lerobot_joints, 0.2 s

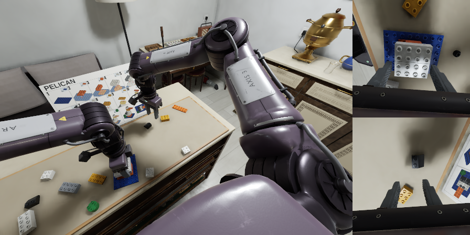R joints 114 25 -131 77 -65 27 -151, 585 -210 93, 0 0 -100, 93 36 0, 44. L joints 107 11 -113 103 -68 12 76, 417 1 63, 0 0 -100, 97 -26 0, 76. Torso joints 710. Base. Camera 123 -46 581, 56 -38 -73, -56 -83 0
{"right_j1.pos": 113.5, "right_j2.pos": 24.9, "right_j3.pos": -130.9, "right_j4.pos": 76.6, "right_j5.pos": -64.6, "right_j6.pos": 27.2, "right_j7.pos": -150.7, "right_grip.pos": 40, "left_j1.pos": 106.8, "left_j2.pos": 11.3, "left_j3.pos": -112.7, "left_j4.pos": 102.9, "left_j5.pos": -67.7, "left_j6.pos": 11.5, "left_j7.pos": 75.7, "left_grip.pos": 69, "t1.pos": 710.0, "forward.pos": 0.0, "left.pos": 0.0, "turn_left.pos": 0.0}

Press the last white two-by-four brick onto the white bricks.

{"right_j1.pos": 113.5, "right_j2.pos": 24.9, "right_j3.pos": -130.9, "right_j4.pos": 76.7, "right_j5.pos": -64.6, "right_j6.pos": 27.1, "right_j7.pos": -150.7, "right_grip.pos": 40, "left_j1.pos": 109.5, "left_j2.pos": 12.0, "left_j3.pos": -111.9, "left_j4.pos": 104.0, "left_j5.pos": -68.4, "left_j6.pos": 14.0, "left_j7.pos": 75.6, "left_grip.pos": 69, "t1.pos": 710.5, "forward.pos": -0.1, "left.pos": 0.1, "turn_left.pos": 0.0}
